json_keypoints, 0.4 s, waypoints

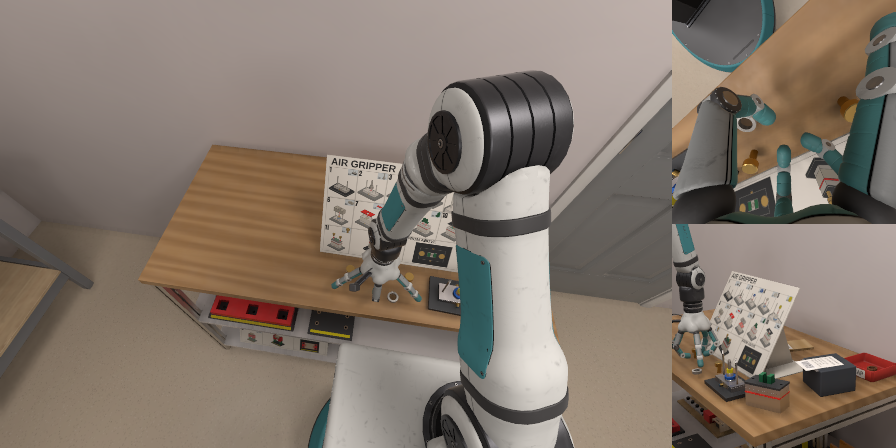R 407 149 35, 0 0 -100, 100 0 0, 41, tips 0 -28 133, 112 -37 129, 17 23 132, -17 23 132, -113 -36 129. Base. Camera 13 200 867, 56 9 -82, 16 -99 0
{"arm": {"points": [407.1, 149.2, 155.0, 376.7, 148.7, 35.0, 437.5, 148.6, 35.0], "thumb": [0.0, -28.5, 132.7], "index": [112.2, -36.6, 129.4], "middle": [16.9, 23.0, 132.4], "ring": [-16.6, 22.8, 132.5], "little": [-112.7, -36.4, 129.1]}, "base": [0.0, 0.0, 0.000]}

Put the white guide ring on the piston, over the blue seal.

{"arm": {"points": [405.0, 142.4, 159.5, 374.3, 144.1, 39.6, 435.1, 141.3, 39.4], "thumb": [0.0, -28.5, 132.8], "index": [112.0, -36.1, 129.7], "middle": [17.1, 23.0, 132.4], "ring": [-17.2, 23.0, 132.6], "little": [-112.6, -36.4, 129.3]}, "base": [-0.5, -0.4, -0.001]}
